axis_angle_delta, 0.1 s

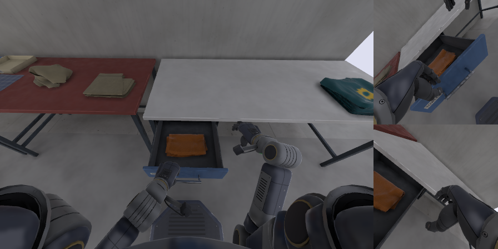R 421 -236 869, 27 2 -96, 96 7 27, 71, tips 15 4 124, 21 90 125, 4 90 125, -12 90 122, -27 91 109. L 266 50 807, 15 -5 -99, -94 29 -16, 11, tips 15 -31 124, 21 -56 126, 4 -58 125, -13 -58 122, -28 -59 109. Base. Head 0 52. Camera 107 0 1364, 62 0 -78, 0 -100 0

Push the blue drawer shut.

right position: -0.6 -1.9 0.4; rotation: -0.01 -0.63 -0.77 2.3; gripper: 7.1; thumb: 0.0 0.0 0.0; index: 0.0 0.0 0.0; middle: 0.0 -0.1 0.0; ring: 0.0 0.0 0.0; little: 0.0 0.2 0.0
left position: -2.7 -0.9 -1.2; rotation: -0.29 -0.69 -0.67 1.5; gripper: 0.2; thumb: 0.0 -0.5 0.0; index: 0.0 0.6 -0.1; middle: 0.0 0.5 0.0; ring: 0.0 0.5 0.0; little: 0.0 0.5 0.0
base: 0.0 0.0 0.0
head: -0.1 0.0
